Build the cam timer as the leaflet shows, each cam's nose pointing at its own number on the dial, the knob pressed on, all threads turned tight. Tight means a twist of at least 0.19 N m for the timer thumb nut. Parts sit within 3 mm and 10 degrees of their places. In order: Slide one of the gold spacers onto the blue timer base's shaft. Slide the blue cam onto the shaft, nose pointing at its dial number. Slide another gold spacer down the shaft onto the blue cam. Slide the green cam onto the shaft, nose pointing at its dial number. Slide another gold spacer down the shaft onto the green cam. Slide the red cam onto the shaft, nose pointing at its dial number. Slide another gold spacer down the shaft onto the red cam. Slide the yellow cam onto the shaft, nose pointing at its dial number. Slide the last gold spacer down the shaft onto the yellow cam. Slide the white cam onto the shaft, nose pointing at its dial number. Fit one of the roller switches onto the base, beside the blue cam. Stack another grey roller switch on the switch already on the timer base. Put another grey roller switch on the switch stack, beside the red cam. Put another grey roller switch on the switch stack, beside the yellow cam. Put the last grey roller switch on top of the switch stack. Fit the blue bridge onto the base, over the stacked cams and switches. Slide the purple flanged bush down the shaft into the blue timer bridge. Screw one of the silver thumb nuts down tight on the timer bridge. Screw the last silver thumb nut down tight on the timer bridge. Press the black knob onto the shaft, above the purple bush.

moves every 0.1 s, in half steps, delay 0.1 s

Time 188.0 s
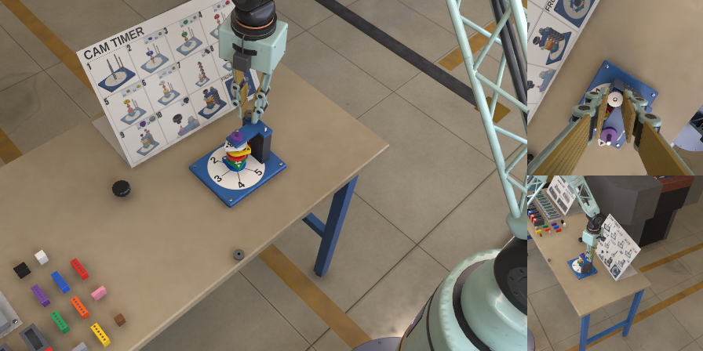C554 R507731461500600500588500453022e550547412

R502500499500582500500
R502500499500582500500
R502500499500582500500
R502500499500582500500
R502500499500584500500
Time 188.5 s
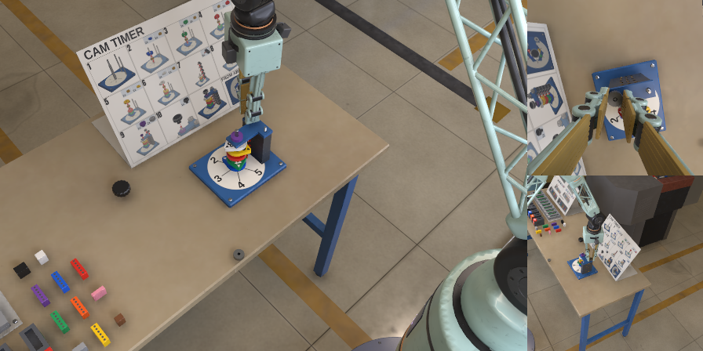C554 R507731461500600500532500405022e550547412

R502500499500584500500
R502500499500582500500
R504498499500582500500
R504498499500582500500
R503498497500582500500
